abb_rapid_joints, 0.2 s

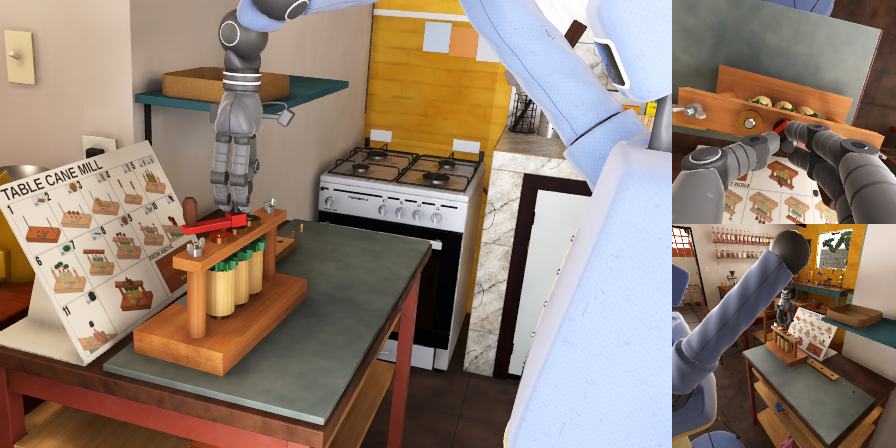R joints 135 6 -108 97 -69 43 72, 654 156 241, -1 3 -100, -35 94 4, 5, tips 0 -15 176, 15 10 177, -15 15 177. Torso joints 508. Base. Camera -29 1018 573, 47 -82 -32, -85 -52 6
MoveAbsJ [134.9,6.2,-108.3,97.4,-68.6,43.2,72.2], vmax, fine, tool0;
g_MoveTo 5.2;
Set_thumb [0.0,-15.0,175.7];
Set_index [15.2,10.2,176.6];
Set_middle [-15.2,15.1,177.0];
Set_torso [508.3];
Set_base [0.0,0.0,0.0];

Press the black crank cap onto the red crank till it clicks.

MoveAbsJ [134.1,6.1,-108.5,97.7,-68.3,42.5,72.5], vmax, fine, tool0;
g_MoveTo 0.0;
Set_thumb [0.0,8.1,164.3];
Set_index [15.2,-5.5,169.6];
Set_middle [-15.2,-6.4,167.6];
Set_base [0.0,0.1,0.0];
